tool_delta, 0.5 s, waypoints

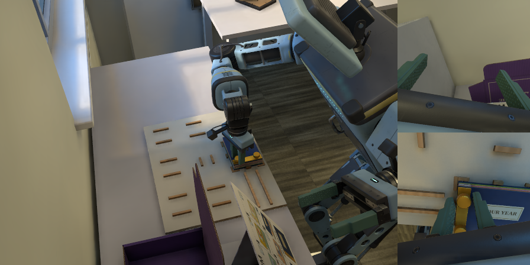R 51 1015 1008, 0 100 1, -53 -1 85, 29. L 161 608 458, -95 8 -30, -24 44 87, 110. Base. Camera 1855, -5 66 75, 100 8 0

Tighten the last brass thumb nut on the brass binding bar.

R500500500500500365500 L500500500500500500500 B500500500
